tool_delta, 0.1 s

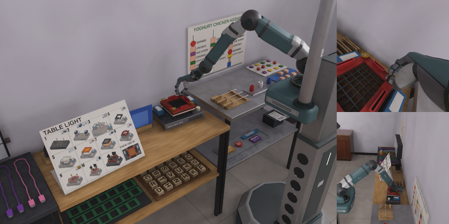R 43 912 1618, -26 95 -18, -68 -5 73, 10, tips 22 40 119, 23 64 126, 7 66 125. Base. Camera 1033, -2 54 84, 100 3 0

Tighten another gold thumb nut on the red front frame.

R497498502501500500530t491476505i501508500m500506500 B500500500
